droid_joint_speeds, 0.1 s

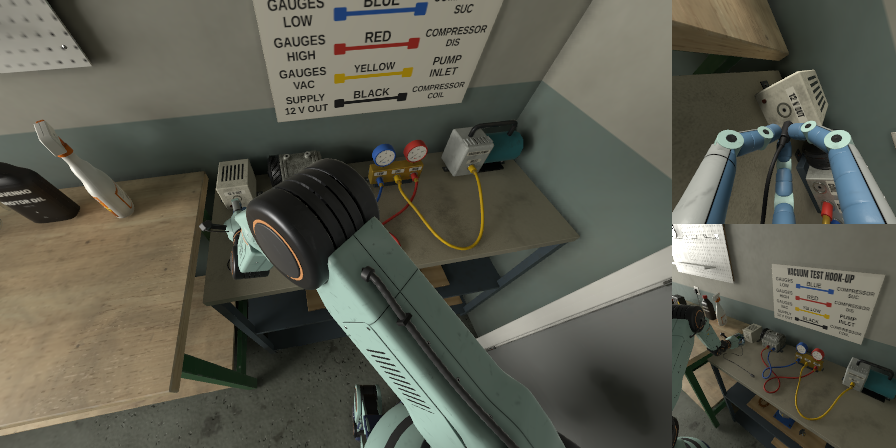R joints -52 50 98 34 -48 38, 497 520 76, 83 43 -36, 56 -69 47, 9, tips 0 -12 145, 12 7 145, -10 6 145. Torso joints 278. Base. Camera 45 214 667, 58 3 -82, 6 -100 0

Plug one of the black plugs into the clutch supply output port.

[-0.25, 0.48, -0.64, 0.90, -0.40, -0.38, 1.00, 0.000, 0.000, 0.000, 0.000, 0.000, 0.000, 0.000, 0.000, 0.000, 0.000, 0.000, 0.000, 0.00]
